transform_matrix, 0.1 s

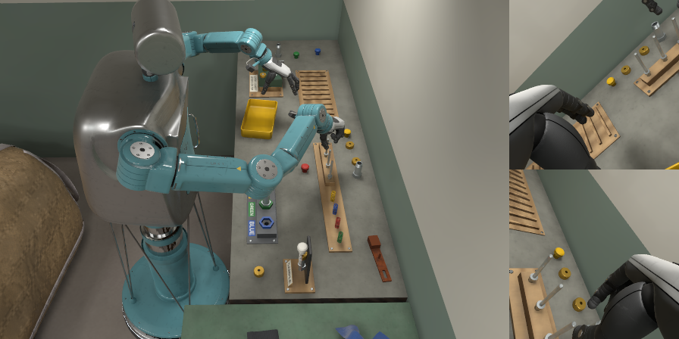R 590 124 139, 7 6 -100, 79 60 9, 14, tips 15 26 124, 15 68 125, 6 43 74. L 429 380 167, 0 0 -100, -100 0 0, 96, tips 15 12 123, 21 -106 124, 4 -106 125. Base. Camera 339 -998 1139, 0 71 -71, 100 -1 -1
right matrix: -0.606 0.793 0.068 0.590 0.796 0.603 0.057 0.124 0.005 0.089 -0.996 0.139; gripper: 0.014; thumb: 0.015 0.026 0.124; index: 0.015 0.068 0.125; middle: 0.006 0.043 0.074
left matrix: 0.000 -1.000 0.000 0.429 -1.000 0.000 0.000 0.380 0.000 0.000 -1.000 0.167; gripper: 0.096; thumb: 0.015 0.012 0.123; index: 0.021 -0.106 0.124; middle: 0.004 -0.106 0.125
base: 0.000 0.000 0.000

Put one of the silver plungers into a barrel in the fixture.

right matrix: -0.609 0.790 0.074 0.590 0.793 0.606 0.056 0.124 -0.001 0.093 -0.996 0.137; index: 0.015 0.068 0.126
left matrix: 0.000 -1.000 0.000 0.429 -1.000 0.000 -0.001 0.380 0.001 0.000 -1.000 0.167
